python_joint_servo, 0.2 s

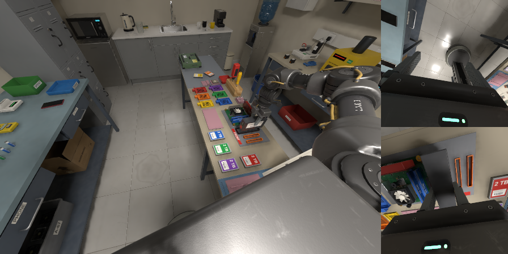R joints 92 66 -115 75 -67 6 20, 468 -609 112, 0 0 -100, -98 17 0, 40. L joints -29 140 34 102 -73 39 135, 479 415 438, 0 0 -100, 0 -100 0, 110. Torso joints 866. Base. Camera 122 -31 697, 59 -25 -77, -39 -92 0
right.servo_j([1.602, 1.158, -2.008, 1.309, -1.177, 0.113, 0.345])
right.gripper.move(0.040)
left.servo_j([-0.513, 2.439, 0.591, 1.775, -1.274, 0.685, 2.359])
left.gripper.move(0.110)
torso.move(0.866)
base.move(0.000, 0.000, 0.000)

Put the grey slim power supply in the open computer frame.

right.servo_j([1.577, 1.152, -2.002, 1.307, -1.158, 0.108, 0.370])
right.gripper.move(0.001)
left.servo_j([-0.510, 2.434, 0.589, 1.779, -1.274, 0.683, 2.358])
